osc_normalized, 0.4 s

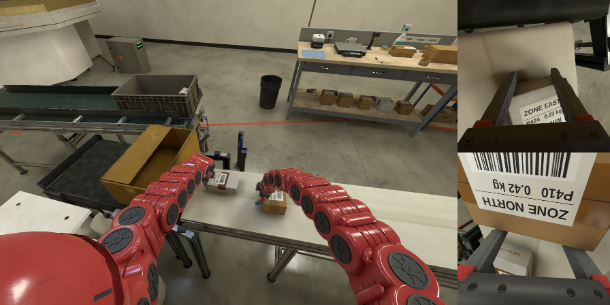R 695 0 46, 27 20 -94, -96 -2 -28, 80. L 743 287 17, 35 14 -93, 94 -5 34, 56. Camera 164 22 852, 69 17 -71, 24 -97 0

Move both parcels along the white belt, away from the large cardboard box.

[-0.019, -0.453, 0.033, 0.000, 0.000, -0.002, -1.00, 0.014, -0.290, 0.026, -0.006, -0.020, -0.228, -0.40]
